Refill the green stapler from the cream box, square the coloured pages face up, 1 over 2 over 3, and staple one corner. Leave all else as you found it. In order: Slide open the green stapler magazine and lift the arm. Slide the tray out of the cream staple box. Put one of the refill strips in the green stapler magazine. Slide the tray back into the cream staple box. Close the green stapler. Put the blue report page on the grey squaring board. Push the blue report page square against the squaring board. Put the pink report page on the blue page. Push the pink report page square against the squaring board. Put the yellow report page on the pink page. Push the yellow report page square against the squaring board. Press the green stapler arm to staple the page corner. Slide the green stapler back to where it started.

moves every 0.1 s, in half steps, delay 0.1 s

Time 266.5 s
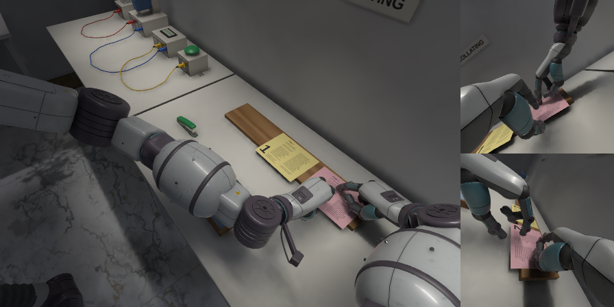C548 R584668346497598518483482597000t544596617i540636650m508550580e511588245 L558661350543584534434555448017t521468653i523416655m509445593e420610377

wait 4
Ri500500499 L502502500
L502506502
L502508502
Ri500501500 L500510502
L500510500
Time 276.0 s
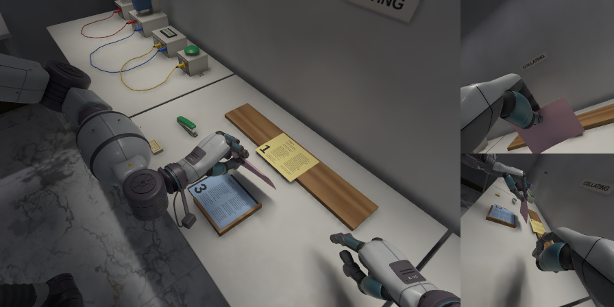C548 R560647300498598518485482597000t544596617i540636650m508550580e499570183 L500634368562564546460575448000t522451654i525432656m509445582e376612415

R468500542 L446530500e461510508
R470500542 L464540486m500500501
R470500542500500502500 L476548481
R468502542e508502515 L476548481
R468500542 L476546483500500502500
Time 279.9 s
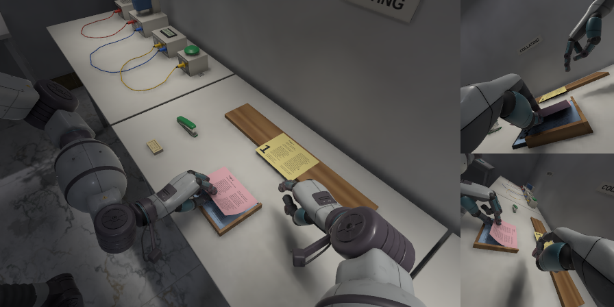C548 R537647331497598517485482597000t544596617i540636650m508550580e504575195 L484659357553574541453566441000t521455653i524429655m509446587e369624406

L502494504t500513500i498487500m500500506
L500494502
L491484495i500499499e504496504
L481472488e503496506
L473464489500502502500e495492511
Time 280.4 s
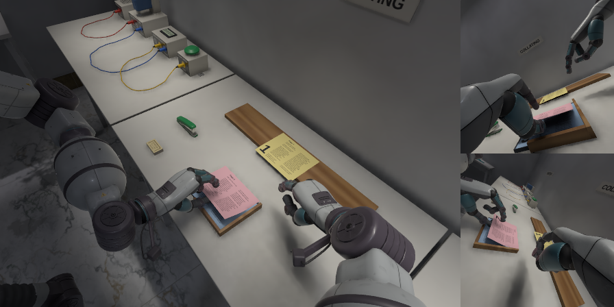C548 R537647331497598517486482597000t544596617i540636650m508550580e504575195 L482656356553574541453566441016t521468653i523416655m509446593e370623407

L470460499499504506500e486484522
L462452522498510514500e469462548
L455448543497516525500e454440572
L450444556495520529500e441424585
L452446554495520527500e442422579
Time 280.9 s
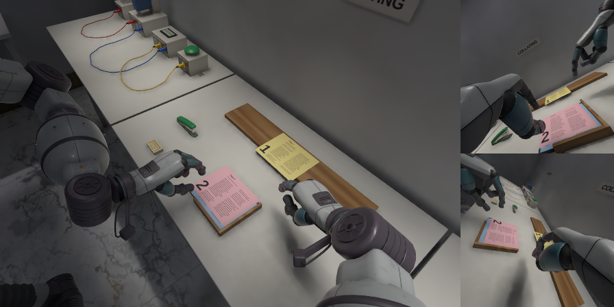C548 R537647331497598518485482597000t544596617i540636650m508550580e504575195 L471643362545583534438556446016t521468653i523416655m509446593e361611421

L470464534496514517500
L489486511
hold
hold
hold
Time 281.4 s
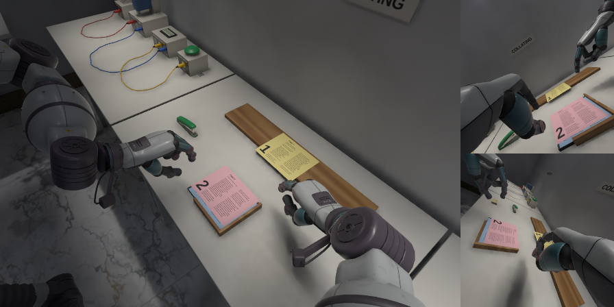C548 R537647331497598518486482597000t544596617i540636650m508550580e504575195 L467639366540586530431550449016t521468653i523416655m509446593e355605427

hold
L500500502
L500500502
R500500500
hold
hold
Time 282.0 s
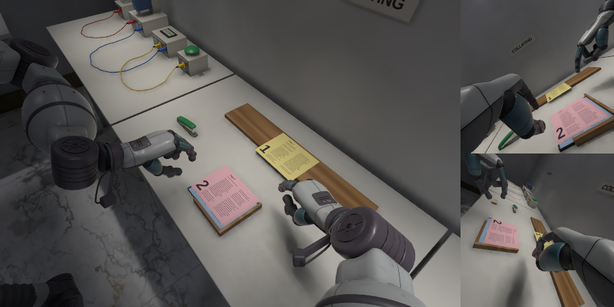C548 R537647331497598517486482597000t544596617i540636650m508550580e504575195 L467639366540586530431550449016t521468653i523416655m509446593e355605427

R463514492
R424530484e486490467
R405540478
R407536478
R407538478
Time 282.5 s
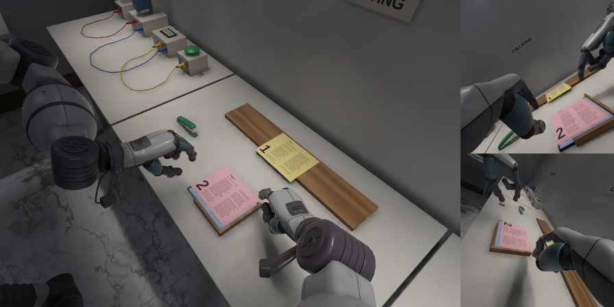C548 R520654327497598517486482597000t544596617i540636650m508550580e501574188 L467639366540586530431550449016t521468653i523416655m509446593e355605427

R411538480
R422540483
R440540487
R467540494
R488540497
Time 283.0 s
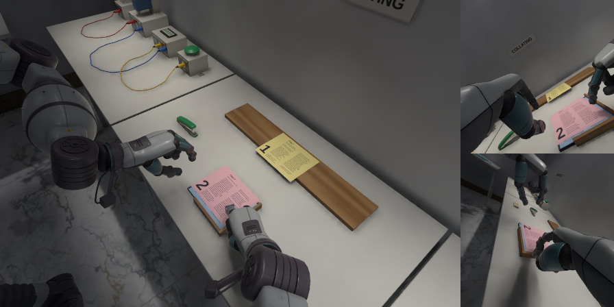C548 R502664323497598518486482597000t544596617i540636650m508550580e497576184 L467639366540586530431550448016t521468653i523416655m509446593e355605427

R498526500e503506508
R502510500
hold
hold
hold
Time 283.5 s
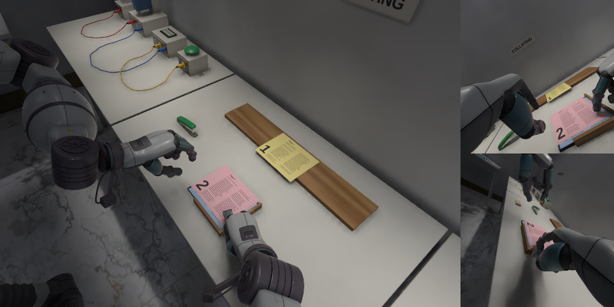C548 R502667323497598518486482597000t544596617i540636650m508550580e498577185 L467639366540586530431550448016t521468653i523416655m509446593e355605427

R500502500
R500506500
R500508500
R500510500
R500510500
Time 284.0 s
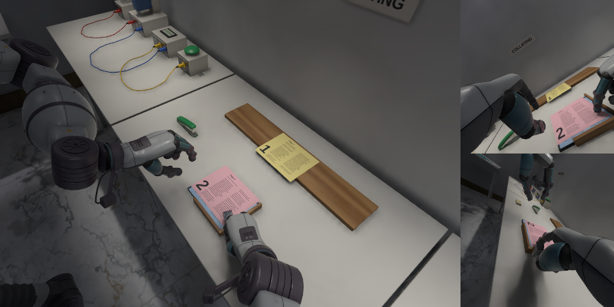C548 R502669323497598518486482597000t544596617i540636650m508550580e497577185 L467639366540586530431550448016t521468653i523416655m509446593e355605427

R500510500
R500508500
R500508500
R500500500
R500498500
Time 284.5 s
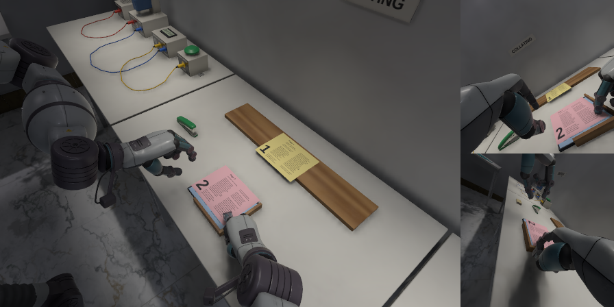C548 R502670323497598518486481597000t544596617i540637649m508550580e497578185 L467639366540586530431550449016t521468653i523416655m509446593e355605427

Ri500498500
Ri500499500
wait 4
R500502500
R500502498
R497502494
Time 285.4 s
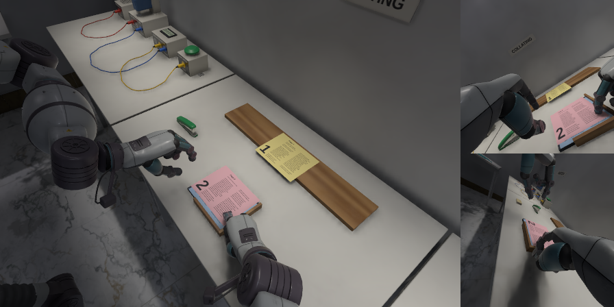C548 R502670323497598518486482597000t544596617i540636649m508550580e497578185 L467639366540586530431550448016t521468653i523416655m509446593e355605427

R495502491
R495502489
R494502487i500498501
R494500487
R496500486
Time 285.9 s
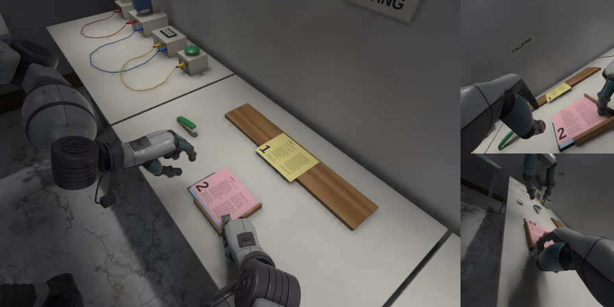C548 R501670320497598518486482597000t544596617i540637649m508550580e496577183 L467639366540586530431550448016t521468653i523416655m509446593e355605427

R497502488i500497501
R497502490
hold
Ri501497501
hold
Ri501496502
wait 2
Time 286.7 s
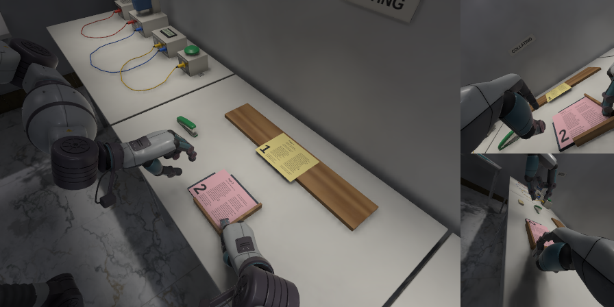C548 R500670319497598518486482597000t544596617i541637650m508550580e496576181 L467639366540586530431550448016t521468653i523416655m509446593e355605427

R500490500i500496501
R504474504
R515456512i499497501
R527446521
R538448534i500502499
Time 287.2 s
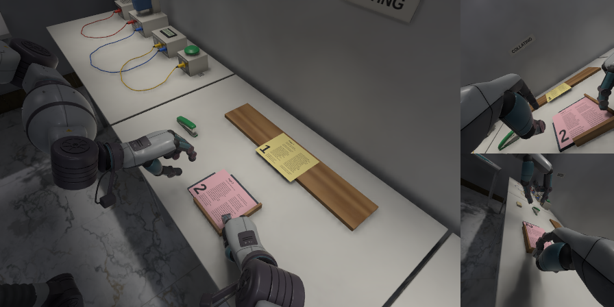C548 R503662321497598518486482597000t544596617i540633651m508550580e497573182 L467639366540586530431550449016t521468653i523416655m509446593e355605427

R547458545 L506502503
R559478564 L542506513
R573492580i500501500e533532577 L579510525498500502500e542492497
R579502590e534534589 L598512533e554488496
R580502590 L603512535e554488494
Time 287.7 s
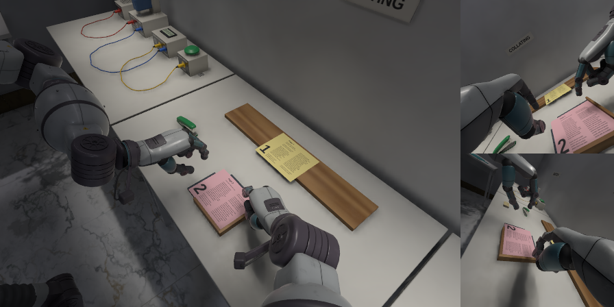C548 R519657338497598517485482597000t544596617i540636650m508550580e504579197 L480641371539587530430549448016t521468653i523416655m509446593e363604426

R576502588 L600512533498500500500e553490490
R574498586 L598510533e555490490
R574500586 L598512533498502500500e555490488
R576502586 L598514533498502502500e555492484
R578500588 L592514530e550492482
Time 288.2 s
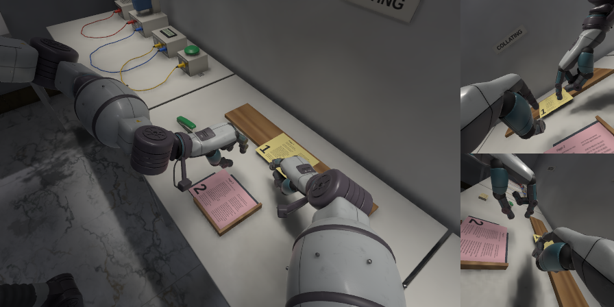C548 R539657361496598517485482597000t544596617i540636650m508550580e509587224 L506645380538588529429548448016t521468653i523416655m509446593e377601423

R578502588 L580520527e544494483
R576502586 L561528525e532500484
R569502581 L551530524e524504483
R544500551 L545532521e522506483
R516500520 L540532520e520506484
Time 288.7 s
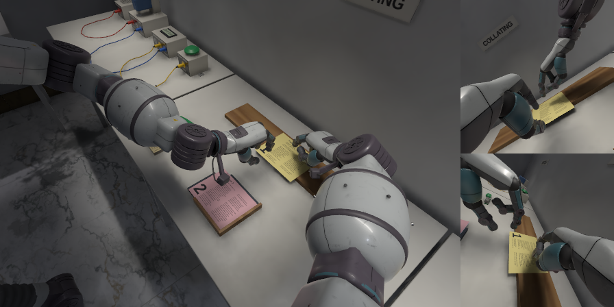C548 R557657382496598517485482597000t544596617i540636650m508550580e511588252 L523651387538588528429547448016t521468653i523416655m509446593e386601418

R504502498 L525520511e513504490
hold
hold
hold
hold
